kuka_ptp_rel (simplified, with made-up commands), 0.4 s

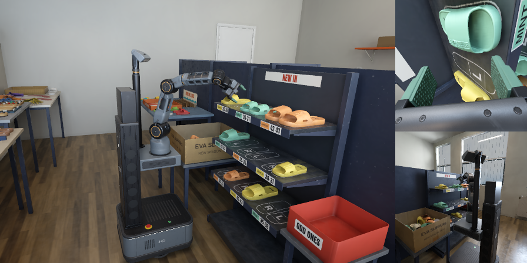R joints 47 8 76 44 62 -146, 490 -299 1163, 82 1 -58, -58 1 -82, 83. Torso joints 326. Base. Camera -402 -1671 1375, 39 88 -27, 92 -40 3

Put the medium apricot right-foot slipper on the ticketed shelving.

PTP_REL {A1 -8.36, A2 -8.93, A3 5.97, A4 -1.45, A5 5.76, A6 6.71}
GRIP(94.0)
